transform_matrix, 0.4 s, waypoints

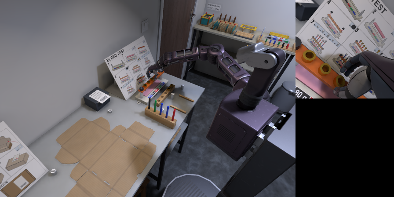R 656 -98 115, 0 0 -100, 96 27 1, 32, tips 12 17 105, 20 61 105, 5 62 106, -8 34 55, -18 33 50. Base. Camera -57 574 843, 54 -49 -69, -65 -76 3
matrix: -0.274 0.962 0.005 0.656 0.962 0.274 0.004 -0.098 0.002 0.006 -1.000 0.115; gripper: 0.032; thumb: 0.012 0.017 0.105; index: 0.020 0.061 0.105; middle: 0.005 0.062 0.106; ring: -0.008 0.034 0.055; little: -0.018 0.033 0.050
base: 0.000 0.000 0.000

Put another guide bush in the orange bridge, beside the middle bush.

matrix: -0.273 0.962 0.016 0.621 0.962 0.273 -0.008 -0.126 -0.012 0.013 -1.000 0.132; index: 0.021 0.061 0.105
base: 0.000 0.000 0.001
